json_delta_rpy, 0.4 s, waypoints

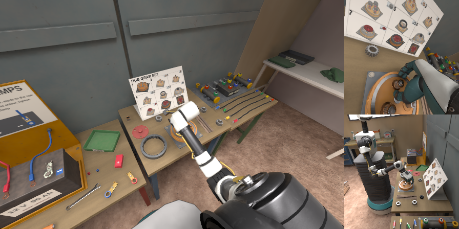R 491 -378 56, 0 0 -100, 87 -50 0, 42, tips 15 18 124, 23 75 126, 7 75 125, -10 40 64, -21 39 58. Base. Camera 99 -48 648, 57 -39 -72, -53 -85 4

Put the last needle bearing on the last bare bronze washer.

{"arm": {"position": {"x": 15.9, "y": 26.8, "z": 36.6}, "rotation": {"roll": -0.1, "pitch": 0.6, "yaw": 4.0}, "grip": 0.43, "thumb": {"thumb_x": -0.3, "thumb_y": 0.2, "thumb_z": 0.0}, "index": {"index_x": 0.0, "index_y": -0.1, "index_z": 0.0}, "middle": {"middle_x": 0.1, "middle_y": 0.2, "middle_z": -0.1}, "ring": {"ring_x": 0.0, "ring_y": 0.0, "ring_z": 2.7}, "little": {"little_x": -0.1, "little_y": 0.2, "little_z": 1.7}}}
